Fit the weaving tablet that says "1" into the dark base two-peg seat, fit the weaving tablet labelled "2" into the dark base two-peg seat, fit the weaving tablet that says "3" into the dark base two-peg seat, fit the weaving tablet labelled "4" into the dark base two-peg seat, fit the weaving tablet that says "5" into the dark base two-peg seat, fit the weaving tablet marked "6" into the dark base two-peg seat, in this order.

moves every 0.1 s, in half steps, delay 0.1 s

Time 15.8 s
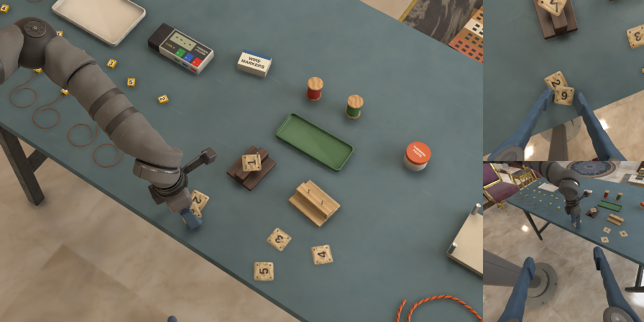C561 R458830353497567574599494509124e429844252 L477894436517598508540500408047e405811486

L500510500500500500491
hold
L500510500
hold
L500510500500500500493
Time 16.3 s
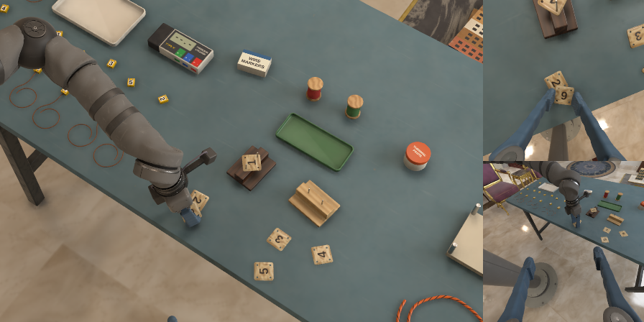C561 R458830353497567574599494509124e429844252 L477894436517598507540500408036e405811486

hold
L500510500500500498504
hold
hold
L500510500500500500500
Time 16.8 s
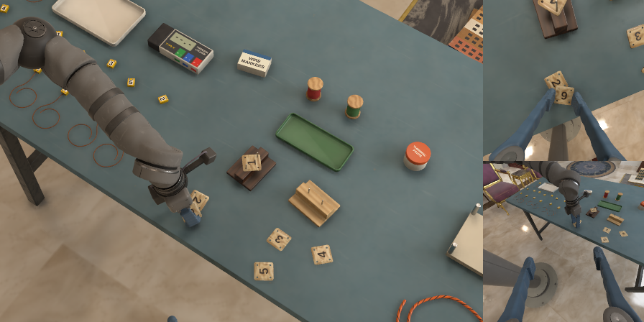C561 R458830353497567574599494509124e429844252 L477894436518598507540500408035e405811486

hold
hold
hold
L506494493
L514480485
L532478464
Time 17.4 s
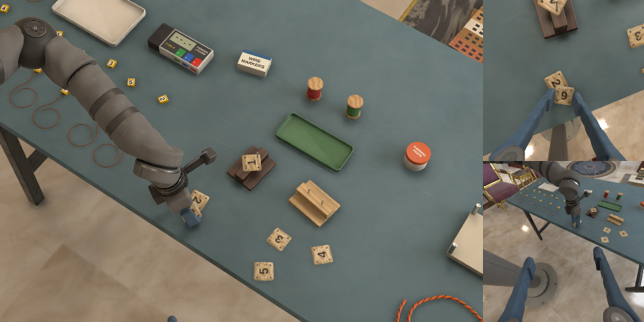C561 R458830353497567574599494509124e429844252 L477894436517598507539500408035e405811486

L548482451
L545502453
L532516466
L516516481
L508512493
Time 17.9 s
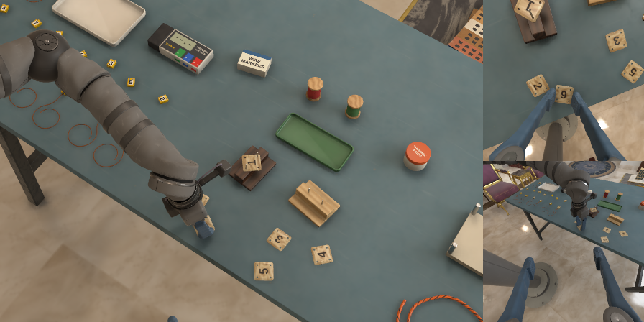C561 R458830353497567574599494509124e430844252 L484892428517598508540500408030e412810478

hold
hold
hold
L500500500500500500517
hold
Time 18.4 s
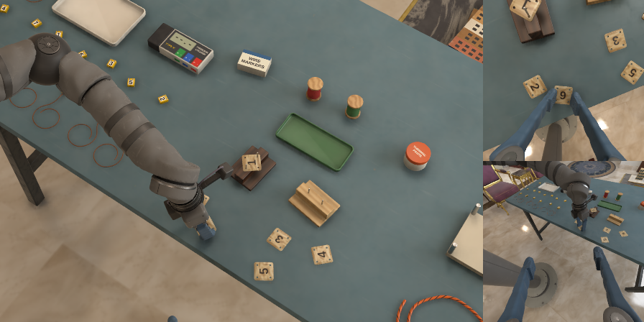C561 R458830353497567574599494509124e430844252 L485893428517598508540500408030e412811477

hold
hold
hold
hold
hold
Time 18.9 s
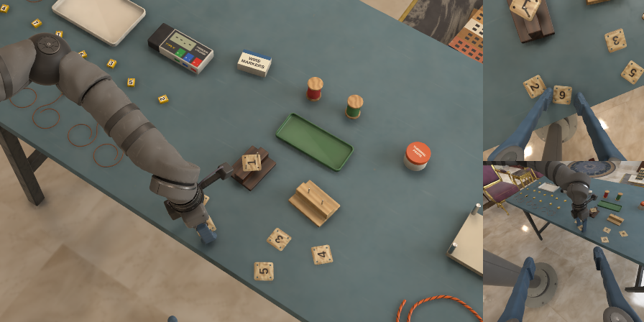C561 R458830353497567574599494509124e429844252 L485893428517598508540500408047e412811477

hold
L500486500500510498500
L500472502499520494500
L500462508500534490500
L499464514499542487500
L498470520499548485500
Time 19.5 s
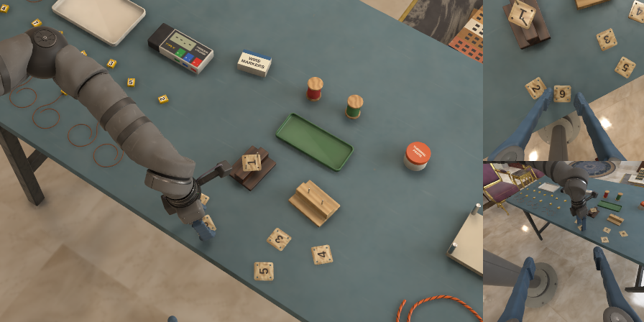C561 R458830353497567574599494509124e429844252 L485889428521598505529499404047e411809479

L496476526499550485500
L493482531499552485500
L493488533499550485500
L492494535497550485500
L492498535497550485500
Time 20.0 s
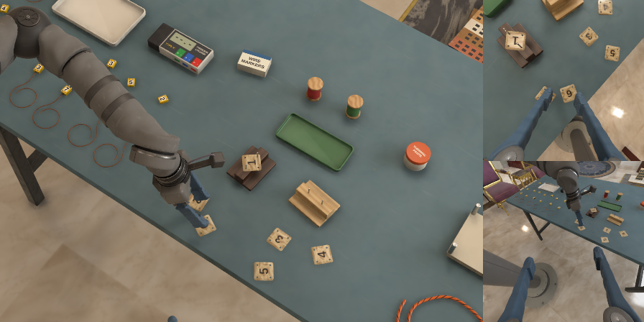C561 R458830353497567574599494509124e429844252 L484885434531595496495498400047e403807489

L492498535499550485500
L492498535499552485500
L492498535499552485500
L492500535499548485500
L494500525498534489500
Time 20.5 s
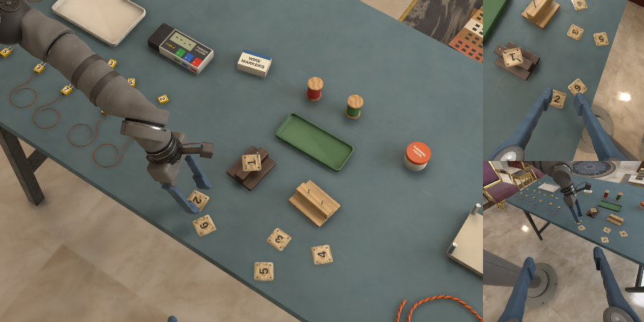C561 R458830353497567574599494509124e429844252 L482885440537592483460499408047e392807498

hold
hold
hold
hold
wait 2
L500514500507500514500
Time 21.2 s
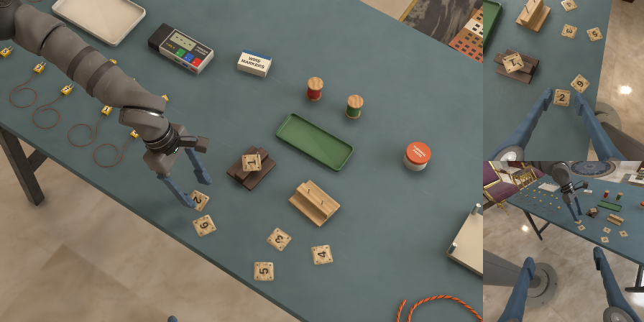C561 R458830353497567574599494509124e429844252 L482885443538590478450500413047e388808501

L500530500516502528500
L500544500522502538500
L500546500524502540500
L498542502518500531500
L500534500
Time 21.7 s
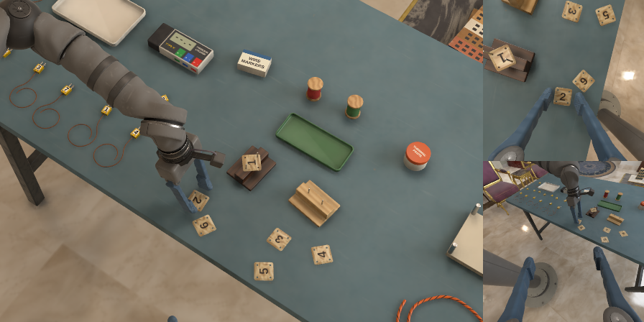C561 R458830353497567574599494509124e430844252 L482891443520597488449499414047e398806494

hold
L500512500503500503500
hold
hold
hold
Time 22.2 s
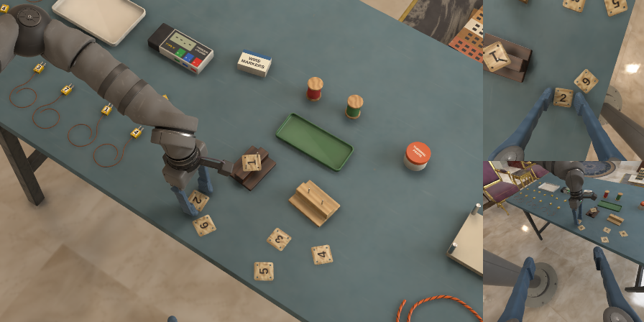C561 R458830353497567574599494509124e430844252 L482894443514599492449500414047e404805489

L500510500498500500490
L500510500498500500490
L500510500498500500490
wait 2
L498510500500500500490
hold
